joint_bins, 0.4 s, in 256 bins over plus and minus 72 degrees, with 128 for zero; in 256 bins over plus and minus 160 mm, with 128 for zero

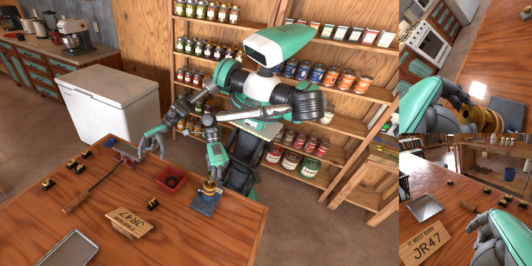R joints 46 28 -33 104 13 -88 96, 611 -158 213, 48 40 -78, 63 -77 0, 48, tips 15 3 125, 15 90 126, 7 43 74, -10 41 66, -21 40 59. L joints 119 12 -121 93 89 -90 132, 489 63 170, 0 0 -100, -53 -85 0, 19, tips 14 -30 124, 24 -66 125, 5 -63 124, -10 -41 59, -21 -40 53. Torso joints 368. Base. Camera 944 328 794, -62 -47 -62, -63 77 6

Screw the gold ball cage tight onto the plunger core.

128 128 128 128 128 128 128 129 128 128 128 128 128 128 128 128 128 128 128 128 128 128 128 133 156 125 156 99 172 66 10 128 127 127 128 129 128 128 128 128 127 127 126 128 128 127 129 128 128 128
